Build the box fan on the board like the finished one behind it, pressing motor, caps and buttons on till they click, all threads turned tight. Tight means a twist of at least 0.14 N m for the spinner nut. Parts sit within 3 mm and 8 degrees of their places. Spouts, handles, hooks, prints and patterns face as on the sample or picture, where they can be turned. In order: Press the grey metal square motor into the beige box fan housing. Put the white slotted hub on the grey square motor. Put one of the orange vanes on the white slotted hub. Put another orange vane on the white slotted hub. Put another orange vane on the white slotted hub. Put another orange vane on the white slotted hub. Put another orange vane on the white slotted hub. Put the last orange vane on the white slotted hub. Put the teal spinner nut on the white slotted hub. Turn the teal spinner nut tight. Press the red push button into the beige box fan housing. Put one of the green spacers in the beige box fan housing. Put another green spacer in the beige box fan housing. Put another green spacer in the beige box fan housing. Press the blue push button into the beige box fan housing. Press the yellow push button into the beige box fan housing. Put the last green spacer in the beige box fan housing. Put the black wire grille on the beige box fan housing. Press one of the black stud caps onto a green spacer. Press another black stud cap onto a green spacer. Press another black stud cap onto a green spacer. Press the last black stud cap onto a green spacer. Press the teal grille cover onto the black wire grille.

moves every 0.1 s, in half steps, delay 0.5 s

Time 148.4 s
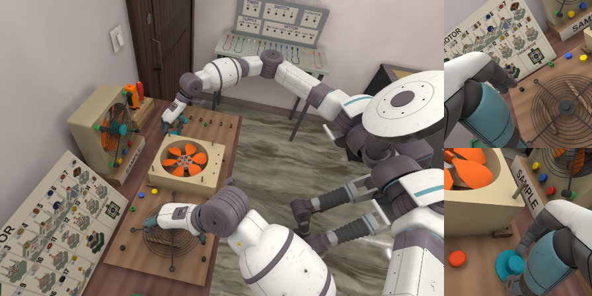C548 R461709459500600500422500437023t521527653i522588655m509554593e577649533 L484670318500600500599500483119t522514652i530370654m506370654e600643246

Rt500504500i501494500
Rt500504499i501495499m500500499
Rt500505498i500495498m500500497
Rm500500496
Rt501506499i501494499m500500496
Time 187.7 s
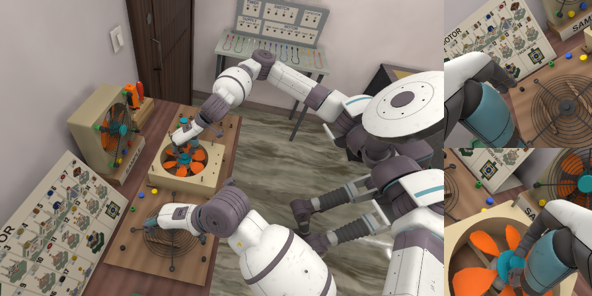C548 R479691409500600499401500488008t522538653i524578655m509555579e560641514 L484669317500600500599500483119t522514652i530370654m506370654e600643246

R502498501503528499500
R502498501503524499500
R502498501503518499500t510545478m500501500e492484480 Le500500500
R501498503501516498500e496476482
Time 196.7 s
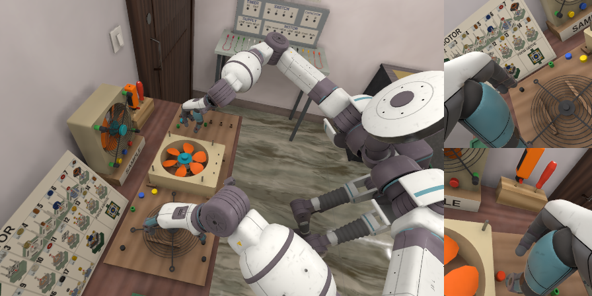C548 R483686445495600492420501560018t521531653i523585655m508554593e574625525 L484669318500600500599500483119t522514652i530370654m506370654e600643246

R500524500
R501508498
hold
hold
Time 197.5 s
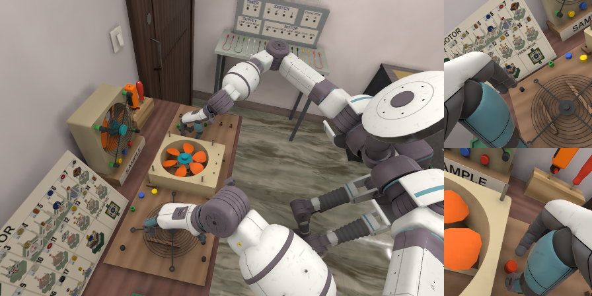C548 R482706448495599487407500537018t521531653i523585655m508554593e581637535 L484670317500600500599500483119t522514652i530370654m506370654e600643246

R500510500
hold
hold
Rt500502500i500499500
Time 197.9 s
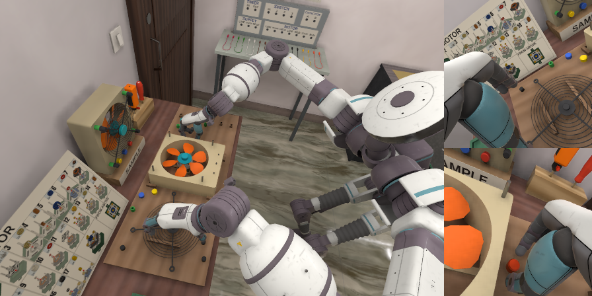C548 R482708448495599487407501537018t521531653i523585655m508554593e580638535 L484670318500600500599500483119t522514652i530370654m506370654e600643246

Rt500506500i500496500
hold
Rt500505500i500496500
Rt500504500i500496500
Rt500504500i500496500
Rt500504500i500496500
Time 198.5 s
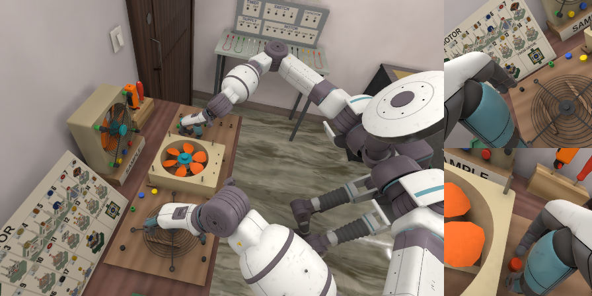C548 R481710448495599487407500537018t521531653i523585655m508554593e580639535 L484669318500600500599500483119t522514652i530370654m506370654e600643246

Rt500500499i500499500
Rt501504499i501496499m500500499
Rt501508497i501491497m500499496
Rt501511497i502489497
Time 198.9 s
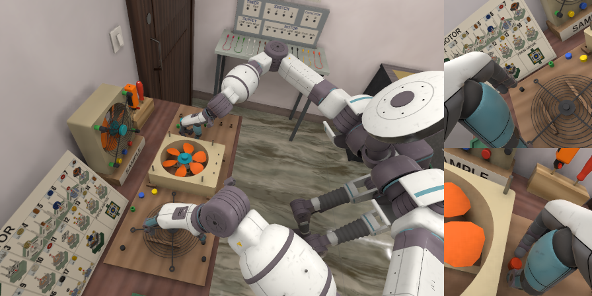C548 R481710448495599487407500537009t521537653i523580655m508554593e580639535 L484669318500600500599500483119t522514652i530370654m506370654e600643246

Rm500500496
Rm500500496
Rm500500496
Rm500500496
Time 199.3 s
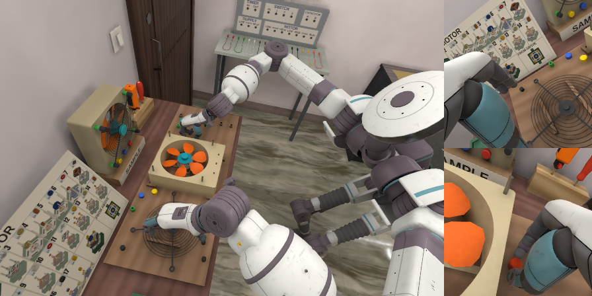C548 R481710448495599487407500537007t521539653i523578655m508554593e580639535 L484669318500600500599500483119t522514652i530370654m506370654e600643246

R500498500m500500496
R500480500
R503458499500498500500m500500496e509480504
R507432495500496500500
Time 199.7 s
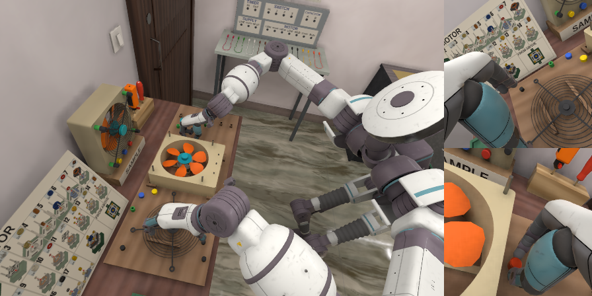C548 R481710448495599487407500537005t521540653i524577655m508554588e580639535 L484669318500600500599500483119t522514652i530370654m506370654e600643246

R513414487500494500500
R524410474500494500500m500501498
R537418462500492500500
R550430449501492498500e497490496
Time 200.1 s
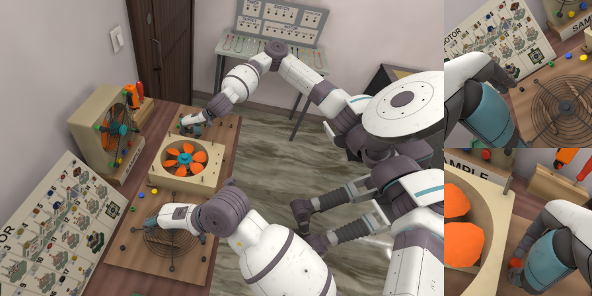C548 R481709448495599487407500537005t521540653i524577655m508554583e580639535 L484670318500600500599500483119t522514652i530370654m506370654e600643246

R558444442501492498500e493488492
R565460436501492498500e490482488
R568470431500492500500
R571488428500492500500e478500482
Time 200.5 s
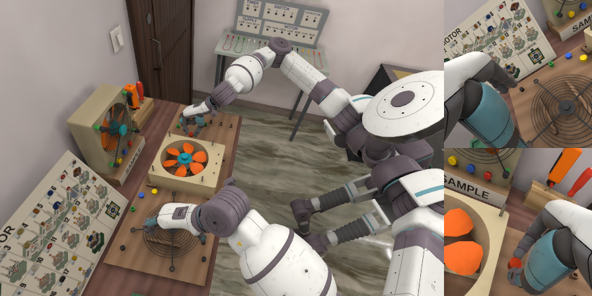C548 R484692445495599487406500533005t521540653i524577655m508554580e582633535 L484669318500600500599500483119t522514652i530370654m506370654e600643246

R571504430499492497500t503510497m500501500e471510477
R559520440499492497500e475506479
R546532453e480498481
R528534471499496497500e486506488
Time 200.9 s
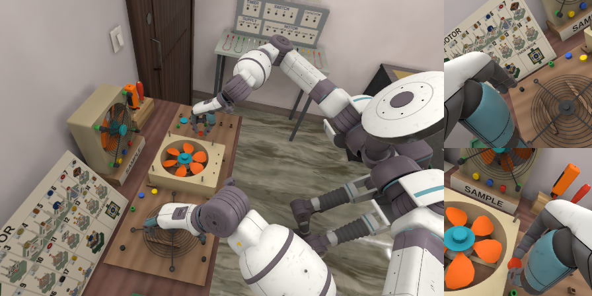C548 R497679433496599486404500528005t521540653i524577655m508555579e581630534 L484669318500600500599500483119t522514652i530370654m506370654e600643246

R513530488e492510494
R503520499
R500508500500500500500
hold
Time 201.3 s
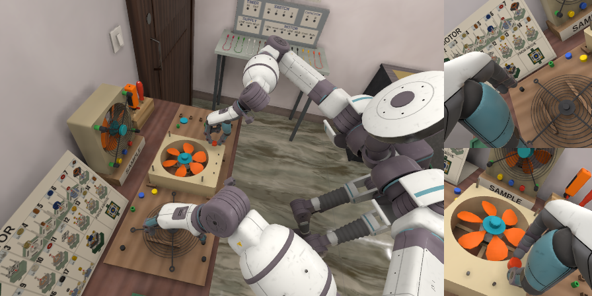C548 R511679419497599486403500522006t522540652i524577655m508556579e576630529 L484670317500600500599500483119t522514652i530370654m506370654e600643246

hold
R501502503501500503500
R503506504503500508500
R505508503503500508500
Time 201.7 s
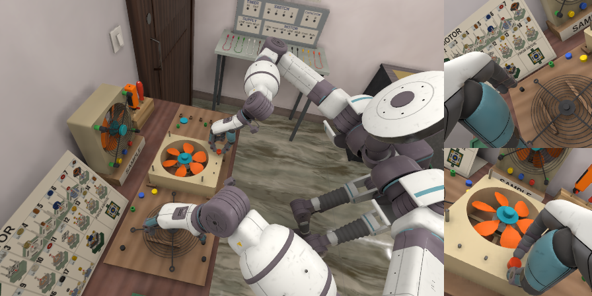C548 R515685415498599486402501521006t523540652i524577655m508556579e574631528 L484669318500600500599500483119t522514652i530370654m506370654e600643246

R504510500
R500512500502500501500
R498512499t501510498
R500512500
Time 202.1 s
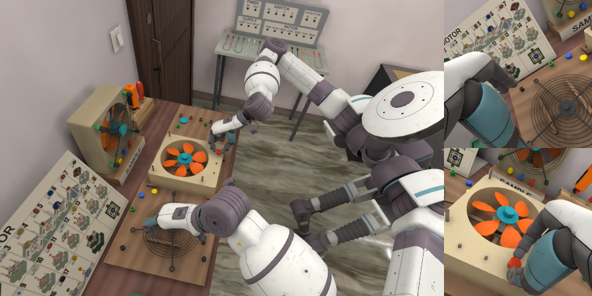C548 R515686415497599487402500521006t523540652i524577655m508556579e574632528 L484670317500600500599500483119t522514652i530370654m506370654e600643246

hold
hold
R500500500
hold
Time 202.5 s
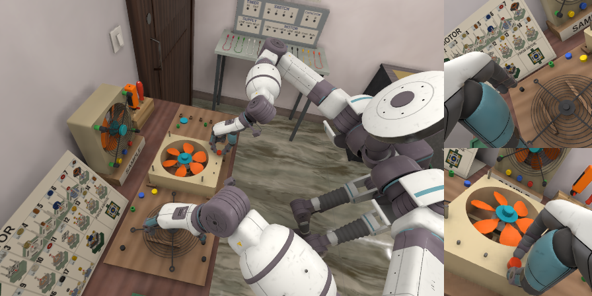C548 R516688415493599488402496521006t523540652i524577655m508556579e574633528 L484669318500600500599500483119t522514652i530370654m506370654e600643246

hold
hold
Rt500506498i500494498
Rt500501500i500499500
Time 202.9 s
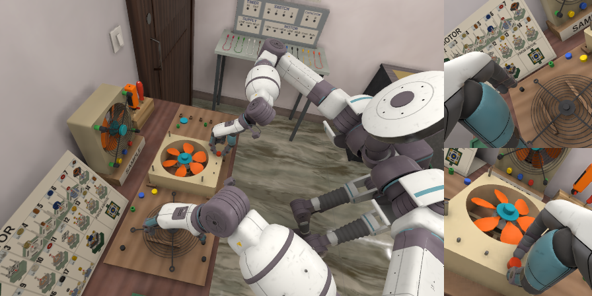C548 R516689415494599488402496521006t522540653i524577655m508556579e574633528 L484669318500600500599500483119t522514652i530370654m506370654e600643246

Rt500499500i500501500
hold
Rt500499500i500501500
Rt500499500
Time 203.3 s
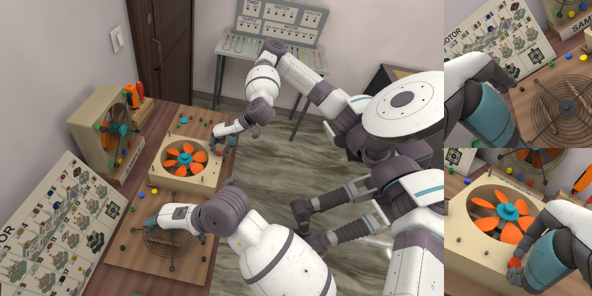C548 R515689415494599488402496521006t522540653i524577655m508556579e574633528 L484670318500600500599500483119t522514652i530370654m506370654e600643246

Rt500497500i500503500
hold
Rt500497500m500499503
Rm500499507
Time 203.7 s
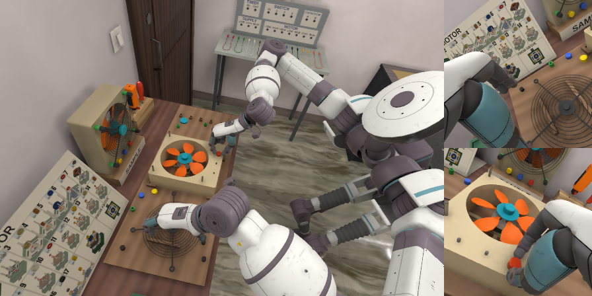C548 R516689415494599488402496521008t522539653i524579655m508556579e574633528 L484669317500600500599500483119t522514652i530370654m506370654e600643246

R500496500m500500507
R501486498i499500500m500500508
R505476498498500499500m500500503
R514476498499500497500m500500503
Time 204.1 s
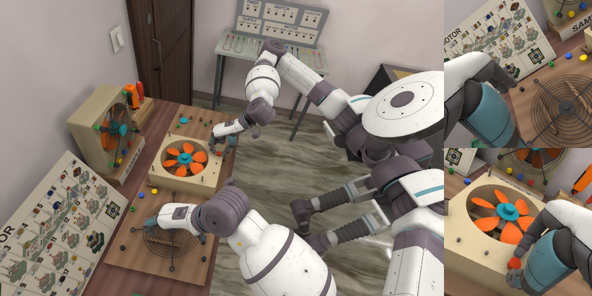C548 R515689415494599488402496521012t522536653i524581655m508556579e574633528 L484670318500600500599500483119t522514652i530370654m506370654e600643246

R521484497499500497500t500499500m500500503
R525492495499500497500e504490502
R522498495497500496500m500500503e504490500
R513504496m500500502
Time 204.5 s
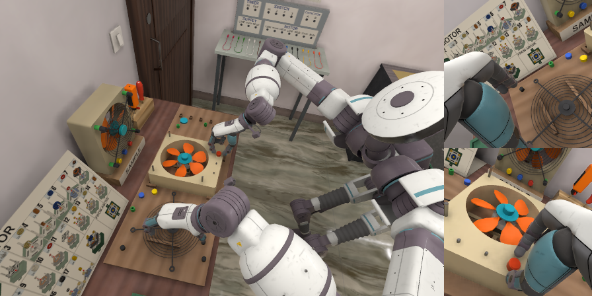C548 R516688415494599488402496521013t522535653i524582655m509555587e574633528 L484670318500600500599500483119t522514652i530370654m506370654e600643246

R505510498499500497500
R502518501
R500520500
R502522501
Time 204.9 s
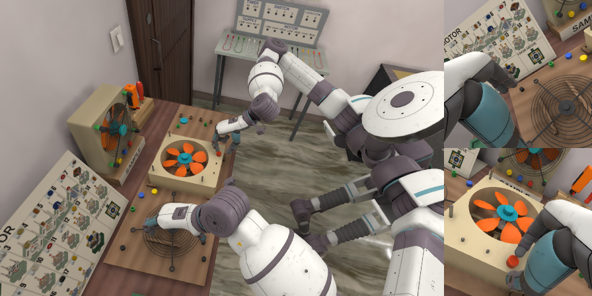C548 R520684414495599487402498521014t522534653i523582655m509555591e575631528 L484670318500600500599500483119t522514652i530370654m506370654e600643246

R502530501
R500538500500500496500i500501500
R500542500i500502501
R503544499
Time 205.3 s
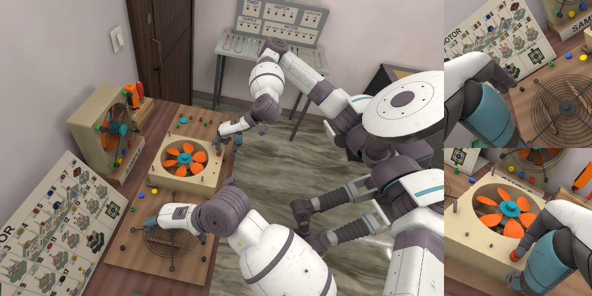C548 R522686414497599486402499521014t522534653i523582655m509555592e575631528 L484669318500600500599500483119t522514652i530370654m506370654e600643246

R503534499i499503502
R501508498
R500490500e500488496
R497490501i499502501e503486499
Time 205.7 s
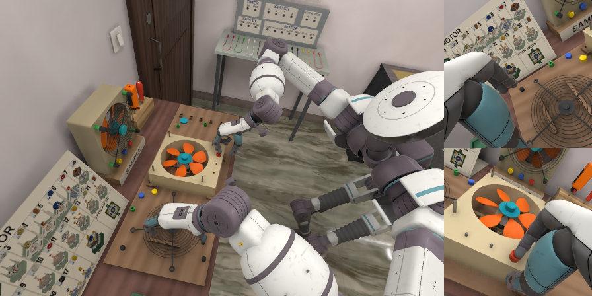C548 R521687414494599486402497521013t522534653i523581654m509555592e575633529 L485669317500600500599500483119t522514652i530370654m506370654e600643246

R500492500i500501500
Ri500499499
hold
R495496502
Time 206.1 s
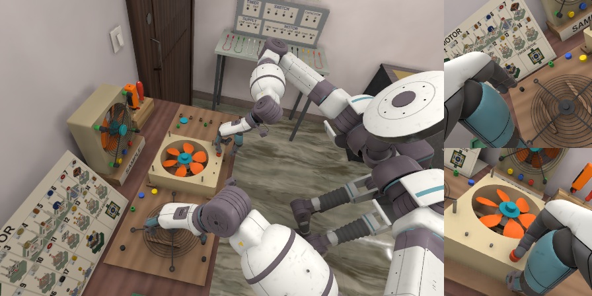C548 R522686414494599486402497521014t522534653i523582655m509555593e575633529 L484669317500600500599500483119t522514652i530370654m506370654e600643246

R485484504
R467476508503500499500t500496500i500503500
R440482517507498499500i500504500
R418492522507496499500e490498488
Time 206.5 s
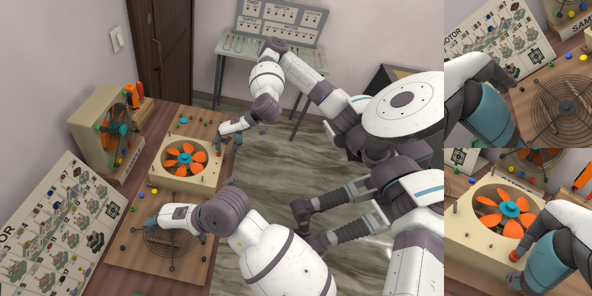C548 R522685414497599486402500521014t522534653i523583655m509555593e575631528 L484669318500600500599500483119t522514652i530370654m506370654e600643246

R405502524508496497500e487498487
R401508524510498498500e480500481
R403514525509498500500e477502475
R408518523508496502500e480506481
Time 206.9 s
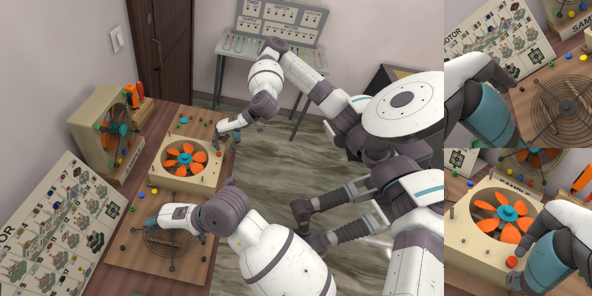C548 R518682415498599487402500521015t522533653i523583655m509555593e575630528 L484669318500600500599500483119t522514652i530370654m506370654e600643246

R420522522508496502500e482504482
R438528516506498501500
R464528509
R483528503
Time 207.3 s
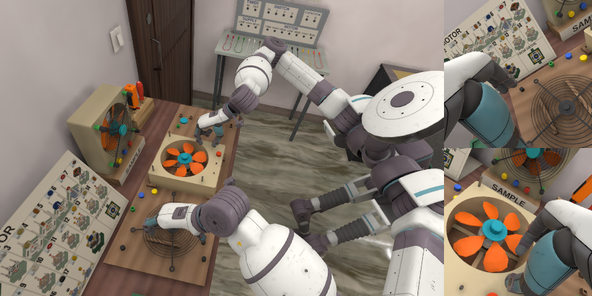C548 R499682420500600493402501518020t521530653i523586655m509555593e572630525 L484669318500600500599500483119t522514652i530370654m506370654e600643246

R495526502501500503500
R502526501501502503500
R507518499500510500500
R509510500500516500500
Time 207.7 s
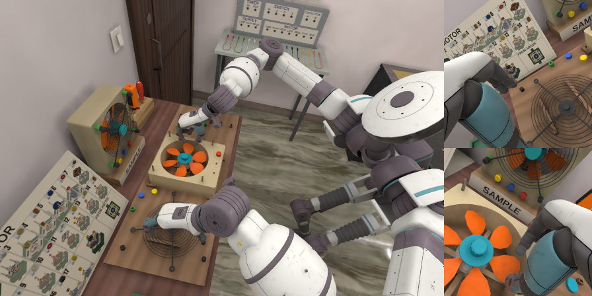C548 R482686425501600499401501516020t521530653i523586655m509555593e567631520 L484669318500600500599500483119t522514652i530370654m506370654e600643246

R510502498500518500500
R510500498500516500500
hold
hold
